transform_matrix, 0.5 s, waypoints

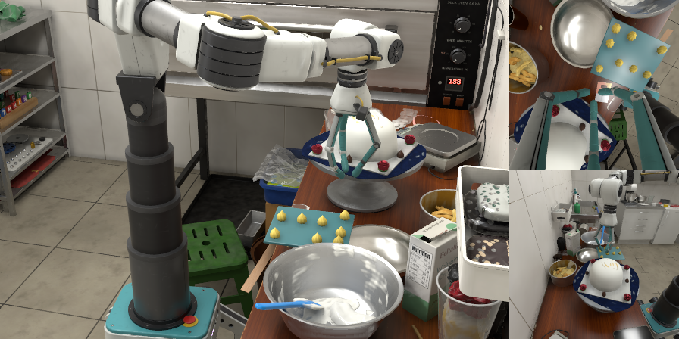R 498 -175 962, 1 2 -100, -97 24 -1, 19, tips 0 -16 200, 14 8 200, -14 8 200. Base. Camera 474 -1476 1628, -12 88 -46, 99 13 -1
matrix: -0.244 -0.970 0.013 0.498 -0.969 0.245 0.019 -0.175 -0.022 -0.008 -1.000 0.962; gripper: 0.019; thumb: 0.000 -0.016 0.200; index: 0.014 0.008 0.200; middle: -0.014 0.008 0.200
base: 0.000 0.000 0.000

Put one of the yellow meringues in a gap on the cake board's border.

matrix: -0.372 -0.928 0.001 0.496 -0.928 0.372 0.002 -0.222 -0.002 0.000 -1.000 0.911; gripper: 0.020; thumb: 0.000 -0.016 0.199; index: 0.013 0.008 0.200; middle: -0.014 0.007 0.200
